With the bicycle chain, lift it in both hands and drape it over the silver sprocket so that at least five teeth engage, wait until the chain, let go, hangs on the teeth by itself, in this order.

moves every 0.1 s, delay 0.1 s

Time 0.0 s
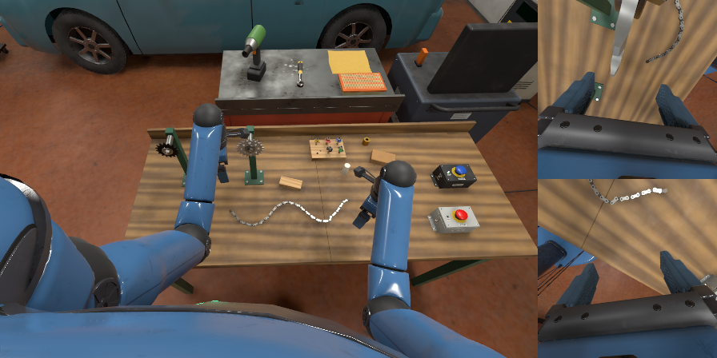C557 R576684341500600503569498573094e560645263 L461674378501600502515502401094e453640301

hold
B495500506
B483500521
L499499498 B469500538
B460499550
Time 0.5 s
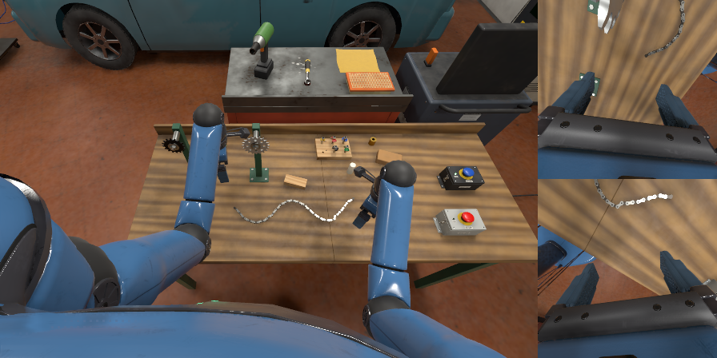C558 R576685339499600502569499573094e559645261 L460675377501600501515501401094e453640301

B456499554
B460499549
B471500536
B486500518
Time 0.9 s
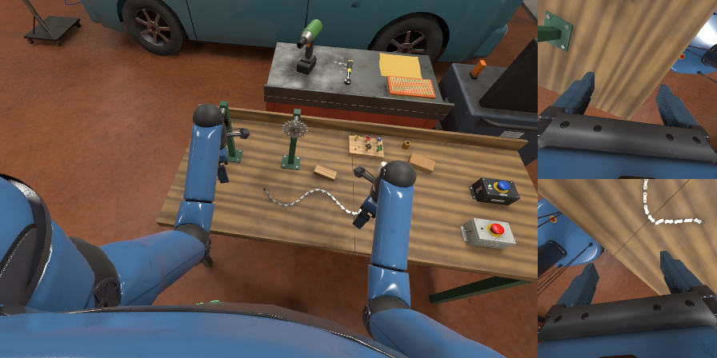C557 R578683342501600503569497573094e563645267 L462673379502600503515503401094e457640306

hold
hold
hold
hold
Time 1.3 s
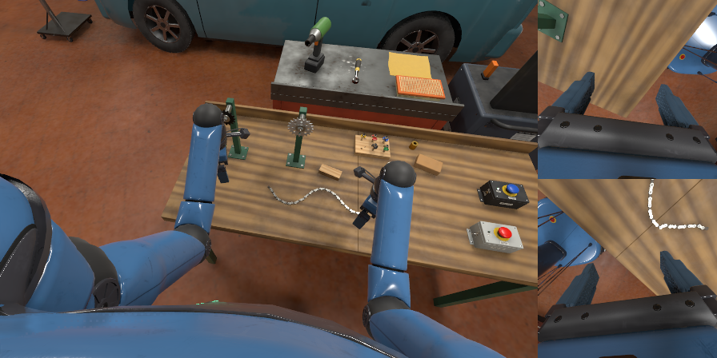C557 R576685340500600502569499573094e558645261 L461674378501600502515502401094e452640300

hold
hold
hold
hold
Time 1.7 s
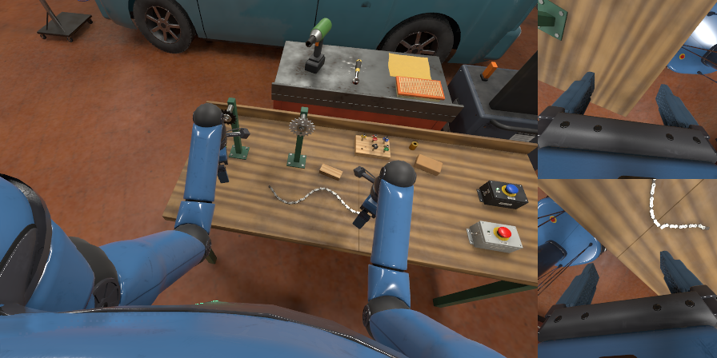C557 R577684341500600503569498573094e561645265 L462674379502600503515502401094e454640303

hold
R501502504500500501500 L507502502 B500500500
R500501505501499501497 L514502499501499499497
R499502508502498503500 L527504496503498497500
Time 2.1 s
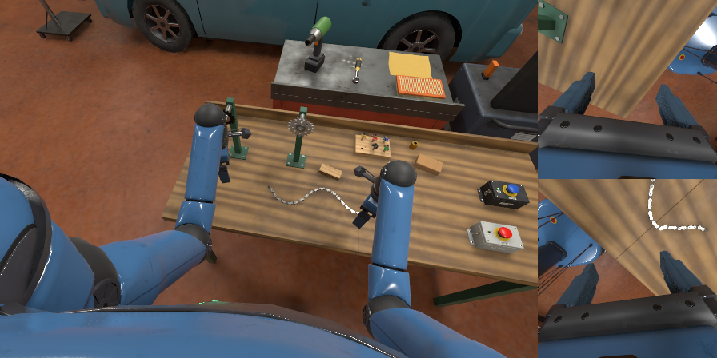C557 R576685341499600503569499573094e560645263 L463675378501600502515502401094e453640300

R500505512503498504488 L539507495505497496488
R502508516504498505500 L549510497505496496500
R502509519504497506485 L553513499504495495476
R501511520504498507500 L553515499504495494500
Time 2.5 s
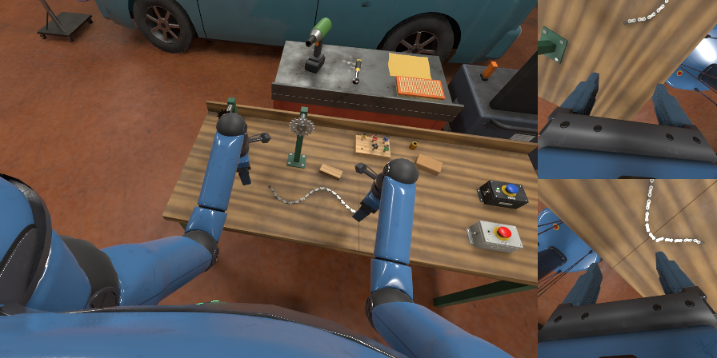C557 R577688348492599507566499575075e562644267 L482678378507599509521507402075e458641299

R501512519505499507483 L552516499505494493483
R500512518506499507500 L551518498505493491500
R499514517507499508483 L550519497504493490483
R500516517507501508500 L549523496504492489500
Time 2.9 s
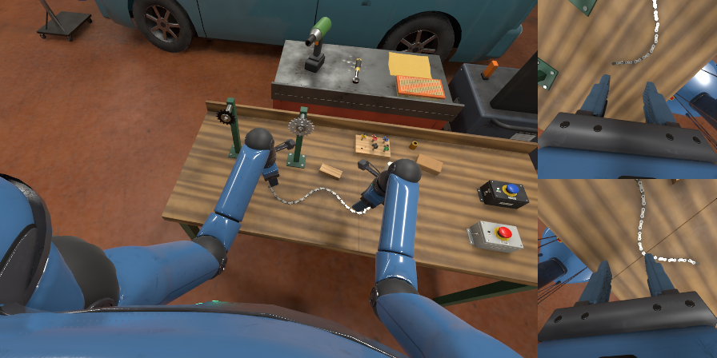C557 R577693356481597514564501577045e564642271 L504686376517597516531511405045e463642295

R501519516507502508496 L548526497504490487496
R501522515508503508500 L542530499502489486500
R500524514509504508500 L535533500501489486500
R499526511507505507500 L526536500501490488500
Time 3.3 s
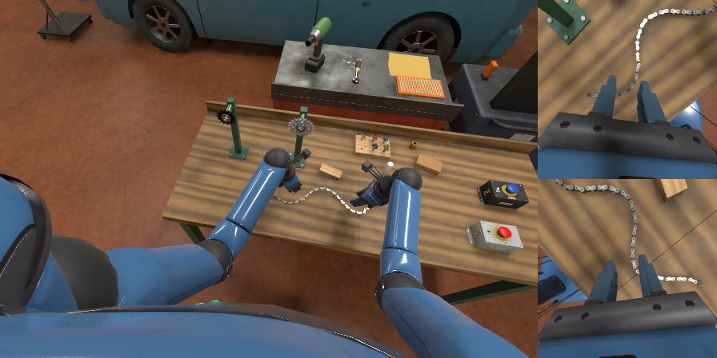C557 R577703364470592526567501575034e567640274 L524698376531592524546507412034e466642293

R500526507505504505500 L517536499500492490500
R500520503504503503500 L509528499500494493500
R500512501 L503518500500497496500
R500506499501501500500 L500508500
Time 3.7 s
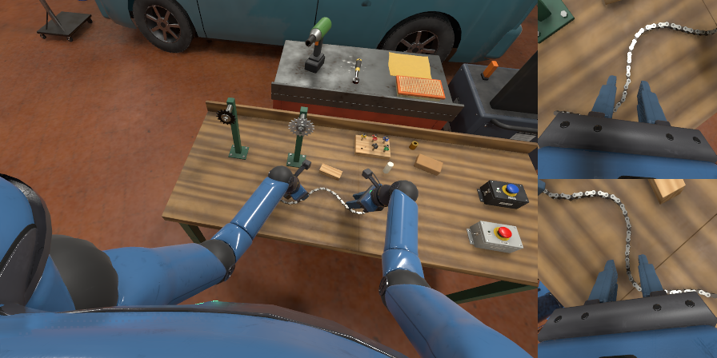C557 R577713366465587534570501571034e569639275 L531712375540588527556500417034e468642293

hold
hold
hold
R499503499 L500503500
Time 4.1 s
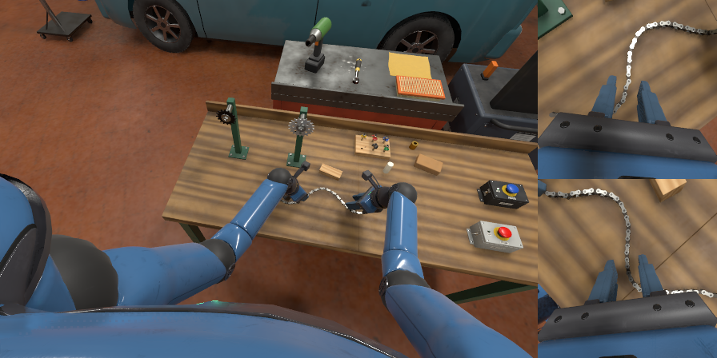C557 R577714366465587534571500571034e569639275 L531713375540587527556500417034e468642293

R499506499 L499507499
R499511498 L499511499
R499514498 L499514499
R500514499 L499515500501500500500
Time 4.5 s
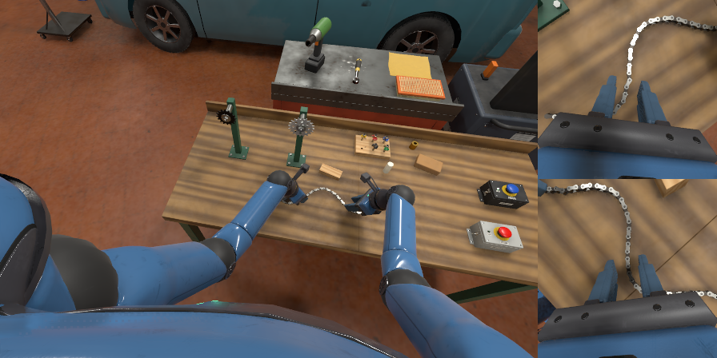C557 R577717366465587534571500571034e569639275 L531717375540587527556500417034e468641294

R500512500 L499513499
R500509499 L499509499
R500505499 L500505500
L500502500
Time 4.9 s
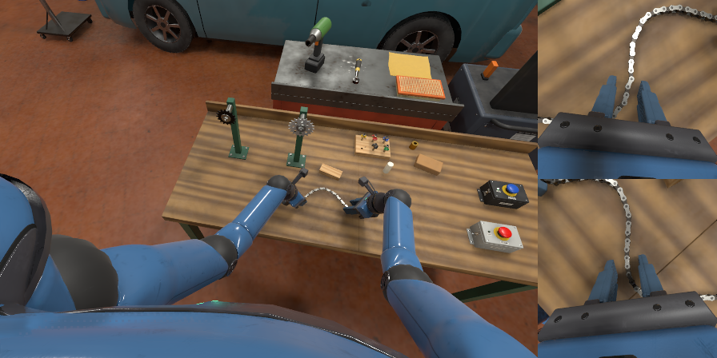C557 R577722365465587534571500571034e570638277 L531722375540587528556500417034e469641295

R500500500501501500500
hold
R500500500500500500466 L500499500500500500466
hold
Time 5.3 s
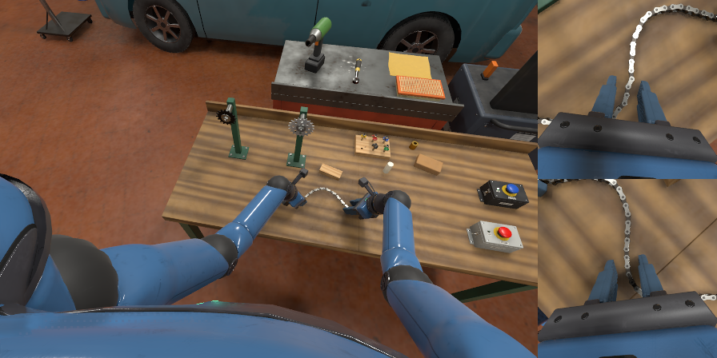C557 R577723365466587535571500570034e570638277 L531723375540587528556500417034e469640295

hold
hold
hold
hold
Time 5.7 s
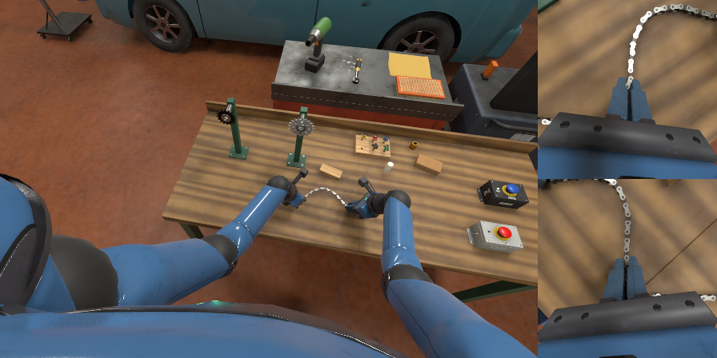C557 R577723365466587535571500570008e570638277 L531723375540587528556500417008e469640295

hold
hold
R500493500 L500494500
R500485500 L500486500
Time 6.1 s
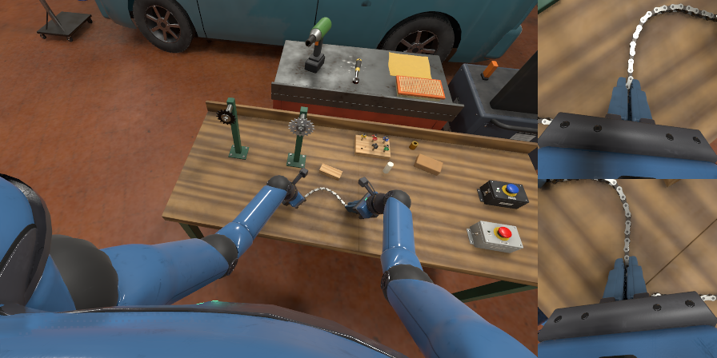C557 R577723365466587535571500570008e570638277 L531723375540587528556500417008e469640295

R500473499 L500473499
R499462499501500500500 L499462499501501500500
R499454499504499499500 L499454499504503499500
R499450498507497498500 L498450499507504498500
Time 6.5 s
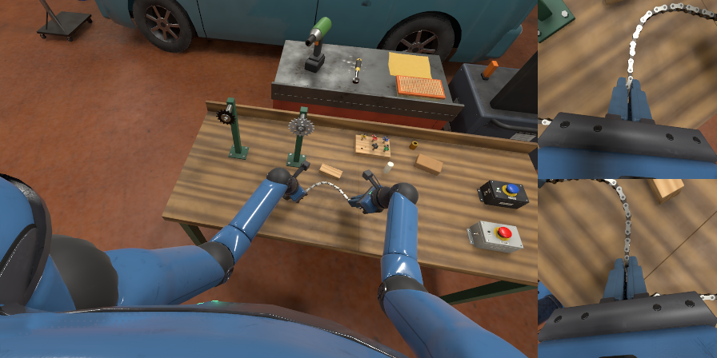C557 R577709365466587536571499570008e568641272 L531709375541587529555502417008e467642291

R499448498508496498500 L498448499508504498500
R499448498509496498500 L497448499509505498500
R499449498511496497500 L497449499511506498500
R498451497513495497500 L496451498513507498500
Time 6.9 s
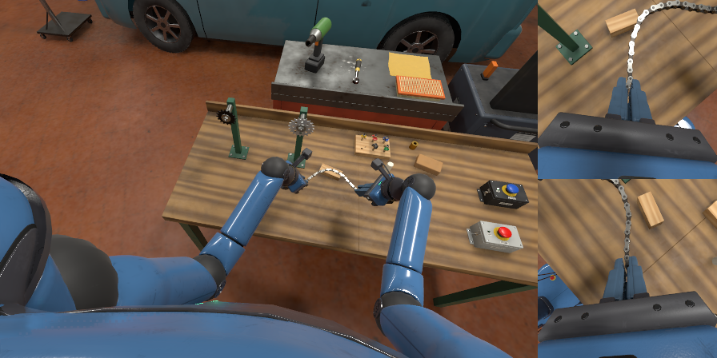C557 R577686364467583546567486573008e566644265 L529686374545581537549512414008e463645285

R497453497514494496500 L494453498515508498500
R496455496515494495500 L493456497515508499500
R494457495515495495500 L492458497516507499500
R494459496515495495500 L491460497516507499500
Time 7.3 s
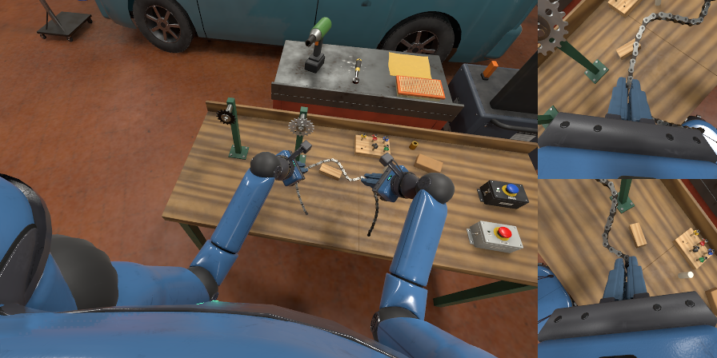C557 R575665363468573560560466573008e563646258 L527666373552571549540531413008e459647279

R494462496515495494500 L490463497516508500500
R493465495515495494500 L489465497516507501500
R492467495515495494500 L488467496516507501500
R491470495514495493500 L488469496516507501500
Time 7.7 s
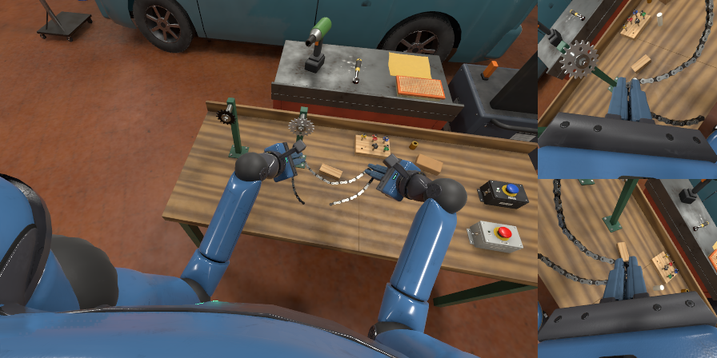C557 R572649361470561573550445567008e561647252 L522649372557557558530552420008e455648273

R490472495514496493500 L487472496516506502500
R489475495515496493500 L486475496517505502500
R489478495515496493500 L486478497517505502500
R489480495514496492500 L485481497516505502500
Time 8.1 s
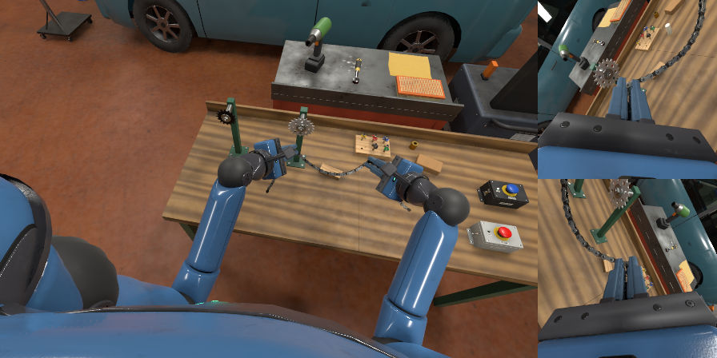C557 R568637358471547583539426555008e558648246 L516637370562543566521571433008e451649267

R489483495514497492500 L484484498516505503500
R489486496515497492500 L485485498517504503500
R489489497515497492500 L485488499517504503500
R489491498514498492500 L485491499517504504500
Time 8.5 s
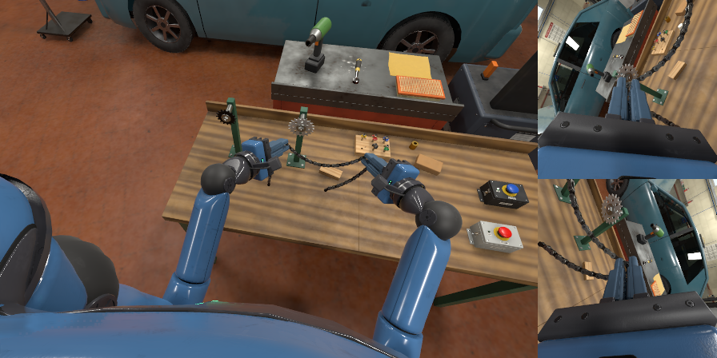C557 R563630357471532590526412539008e555649238 L509630369565528571514587452008e449649260

R489493499514498492500 L486494500517503504500
R490496500514498491500 L487497502517503504500
R491499501514499491500 L487499504517502504500
R492502503514499491500 L487501505517501504500
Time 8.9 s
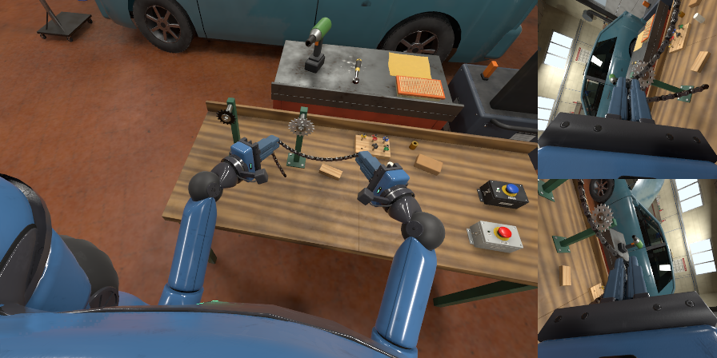C557 R558628357472516595512403520008e552649231 L503628370568514572506597476008e447649255

R493505508513499492500 L489505509516501504500
R496509511511500493500 L492509513514501504500
R499509512507500495500 L496509513509500502500
R501507510503500498500 L499507511504499501500
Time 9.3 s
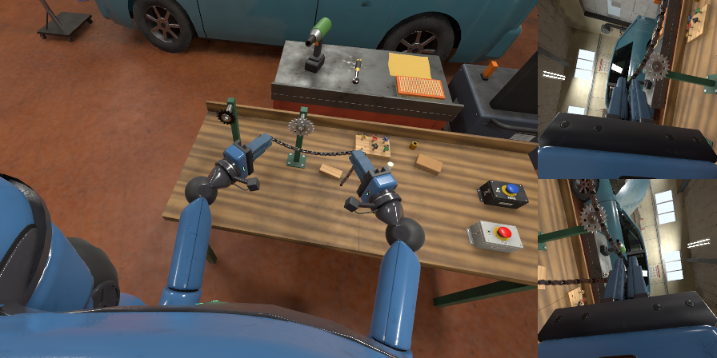C557 R556631360473502596501400502008e552648229 L499631374568501573501600498008e448648254

R501504505 L500503506
hold
hold
hold
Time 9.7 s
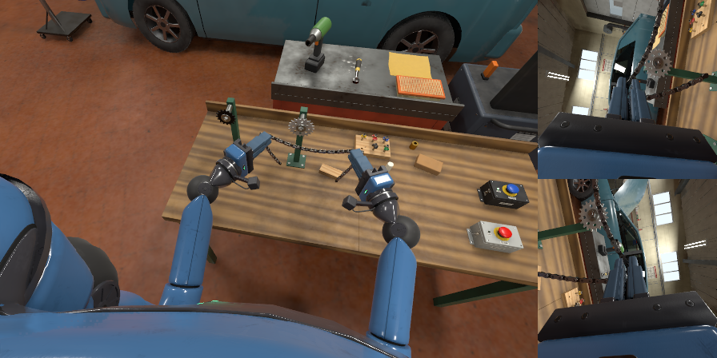C557 R556633362473501596500400501008e552649230 L499632376568500574500600500008e448649255

L500500499
hold
R500499503 L500500503
R499499508501500500500 L499499507
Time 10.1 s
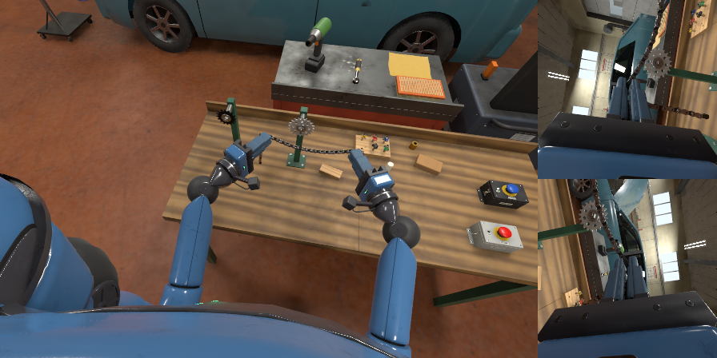C557 R556632362473501596500400501008e552649230 L499632376568500574500600500008e448649255

R497498516 L496498514
R495498526 L494498523
R494497533500499500500 L493498530500499500500
R494498536 L493498533
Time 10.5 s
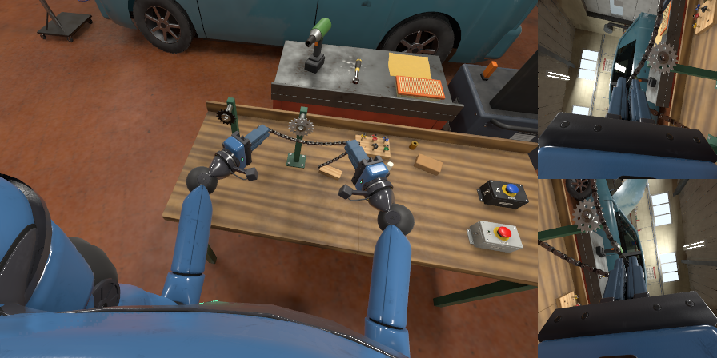C557 R554632372472500596500400499008e554649237 L497632384567500574500600500008e449649262

R494499536500499500500 L493499533500498500500
R496499534500499499500 L494499531
R497499531500498499500 L496499529500498500500
R498500529 L497500527
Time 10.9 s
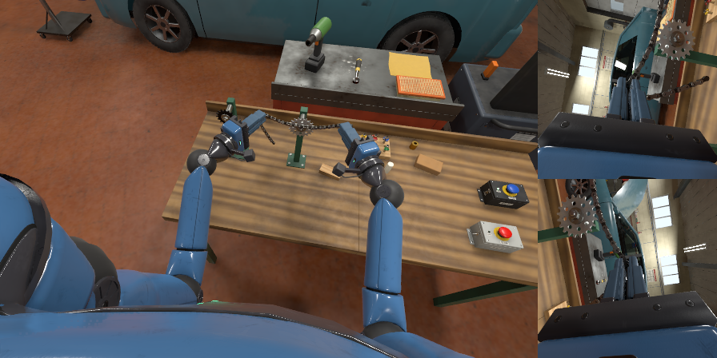C557 R552631387470500595499400499008e556648251 L494631398566500575500600500008e450648274

R499502526500499500500 L498501525500498500500
R500503523500499500500 L499502522
R501502517500499500500 L500503516501499500500
R501502510 L500502510
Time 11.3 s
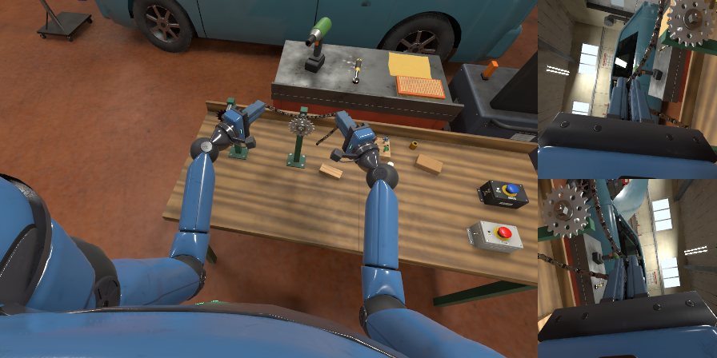C557 R552632398468500595499400499008e558645263 L494632409565500576500600500008e451646285

R501501504 L501500504500499500500
hold
L500499499
R500499499
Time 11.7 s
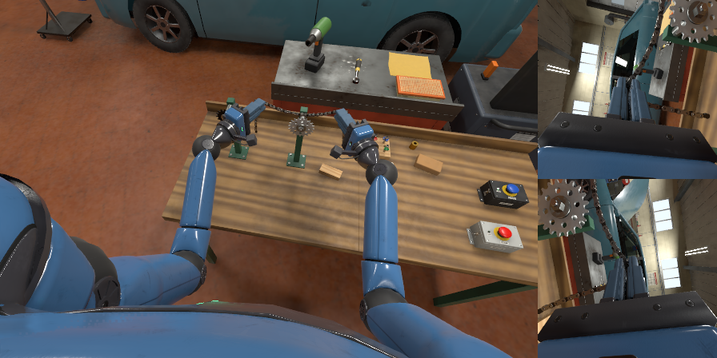C557 R552633400468500595500400500008e559644267 L494633411564499577500600500008e451645287

hold
hold
R500502500 L500501500
R500504499 L499504499
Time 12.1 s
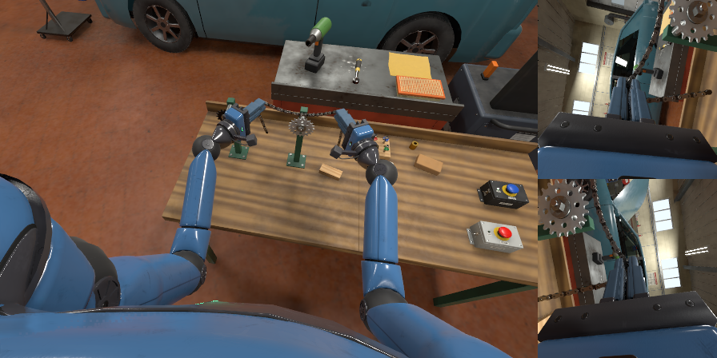C557 R552633400468500595499400500008e559644266 L494633411564499577500600500008e451645287

R499506498499500500500 L499507499499500500500
R499508499 L499508500
R500509500 L499508500
R500509500 L500509501
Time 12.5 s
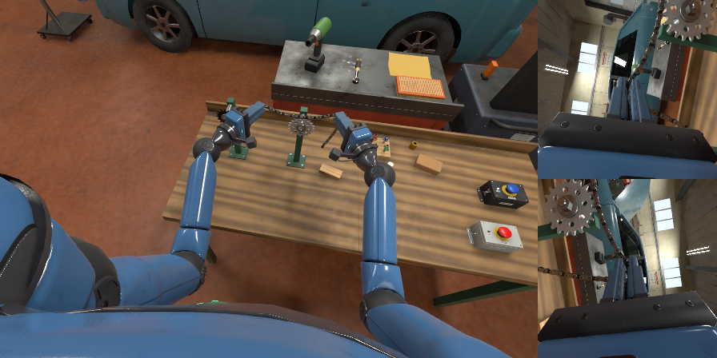C557 R552636401468501595499400500008e558644266 L494636411564500577500600499008e451645287

R500509500 L500510501
R500509500 L500509500
R501509500 L500509500
R501511500500500501500 L500511500
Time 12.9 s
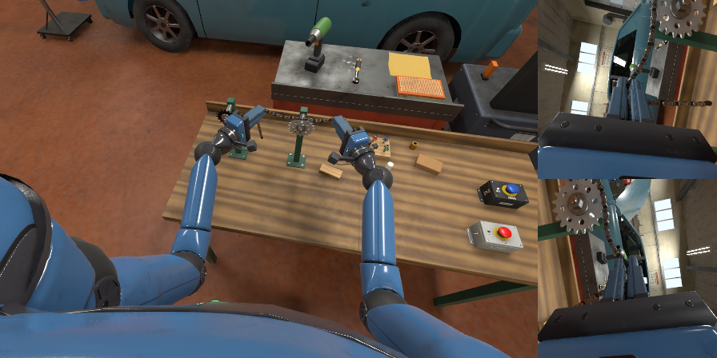C557 R552640401468501595499400500008e558644266 L494641412564500577500600499008e451646287

R500514500 L499514500500500499500
R499518500501500504500 L499519500499500496500
R498521500501500508500 L501525499499500492500
R495524501502500511500 L505529499498500489500
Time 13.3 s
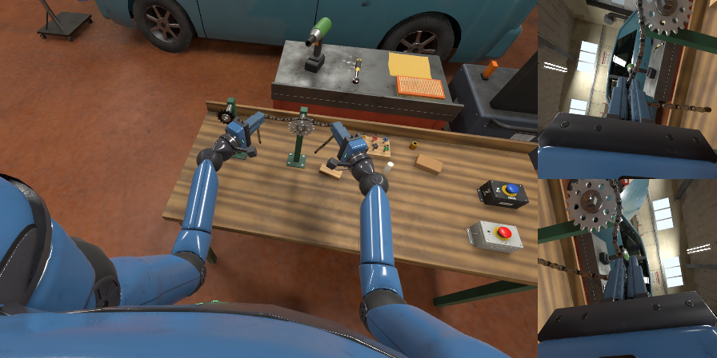C557 R552647401468498595504400500008e559644266 L494648412564498577505600499008e451646287

R492525501502500512500 L510531498498500488500
R488523502502500513500 L515530497498500487500
R485521503503500515500 L519528496497500486500
R483518503503500515500 L523525496497500485500
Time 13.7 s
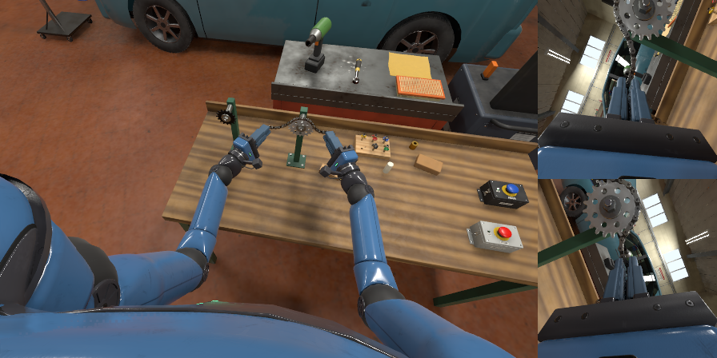C557 R547658401469489594524403496008e558643269 L499662411563488577524597495008e452645289

R482514503502500515500 L525520496497500485500
R484510503502500513500 L521514496497500487500
R489505502502500509500 L514507497498500491500
R494501501501500505500 L508503498499500495500
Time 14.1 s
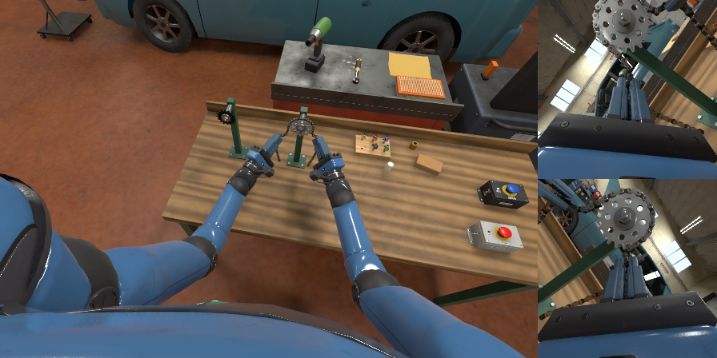C557 R540664403472479594543410493008e555640275 L509670409559479578543590491008e457642295

hold
R499499500500500501500
L500499500
hold
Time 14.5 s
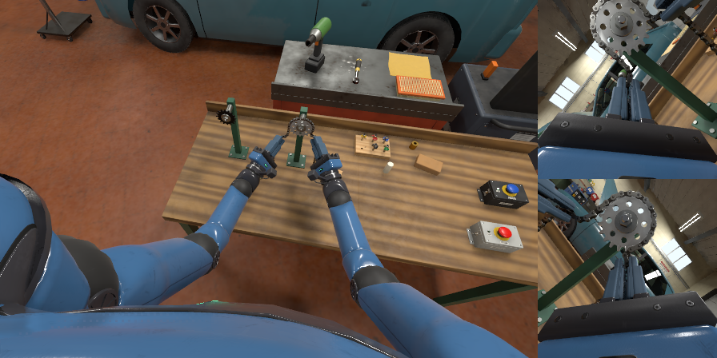C557 R539664403473478594546412492008e554639277 L510670409559478578546588491008e458642297

R501499499500500500517 L500500500500500499517
hold
R500500500
hold
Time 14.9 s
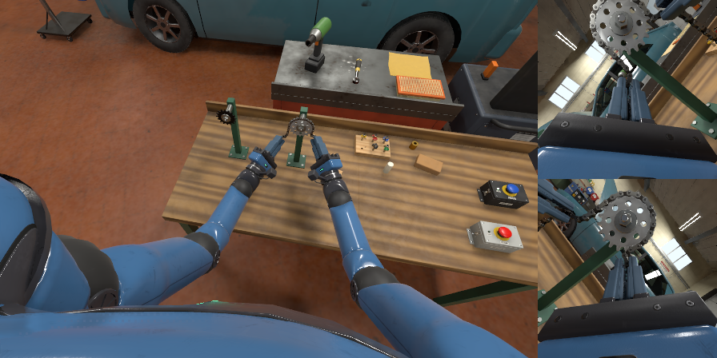C557 R539664403473478594546412492012e554640277 L510670409558477578547588491011e458642297

hold
hold
R500500499 L500499499
R500500497 L500499498
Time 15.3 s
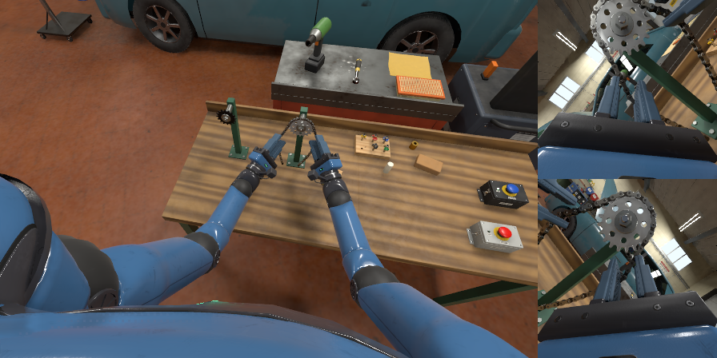C557 R539664403473478594546412492025e554639277 L510670409558477578547588491025e458642297

R500500493 L499500493
R499499487 L496500487
R500498477500500500508 L492498478500500500508
R502496466 L486496469
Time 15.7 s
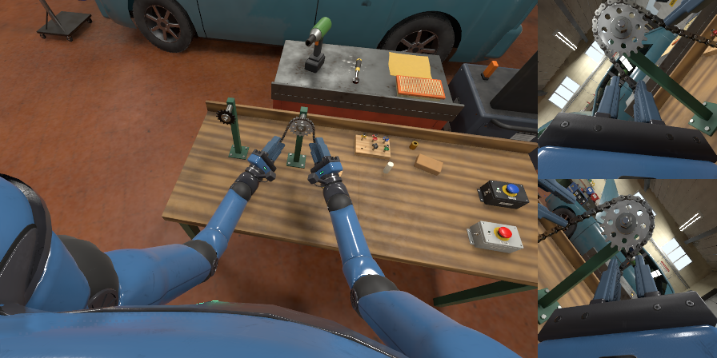C557 R539664398473478594546412493025e554641273 L509670404558477578547588491025e457643293

R505495459501500500522 L480496464501500500522
R509494457 L476494463
R511494461500500500521 L476494467500500500524
R512494467 L477495473
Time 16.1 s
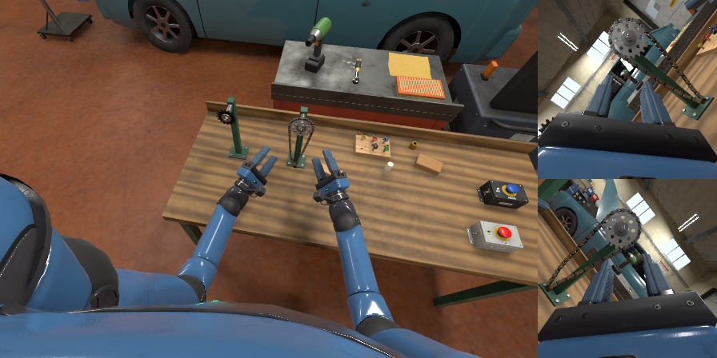C557 R542662382473478594546412493052e555647254 L500668390559477578546588491050e452648275

R511496475 L481496481
R507497484501500500500 L488497488
R504498492 L494498494
L497500498
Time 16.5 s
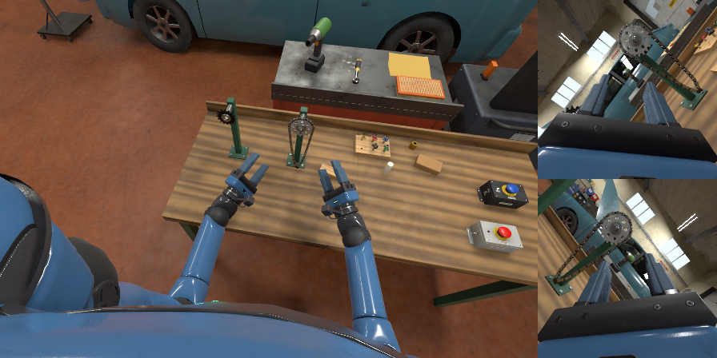C557 R546660372473478594546412492053e554649241 L493667382559478578546588491052e449649263

hold
R500500500
hold
hold
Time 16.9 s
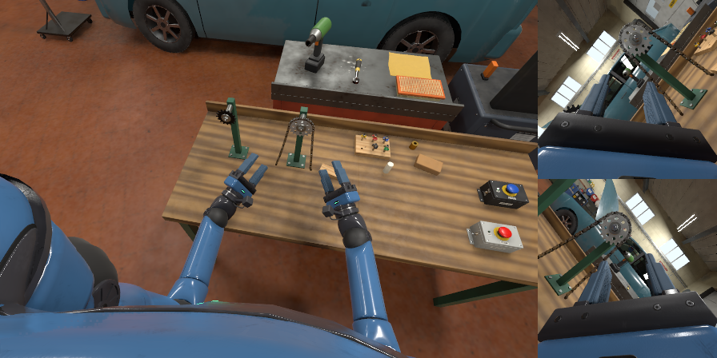C557 R546660371473478594546412492053e554649240 L492667381558478578546588491052e449649262

hold
hold
hold
hold
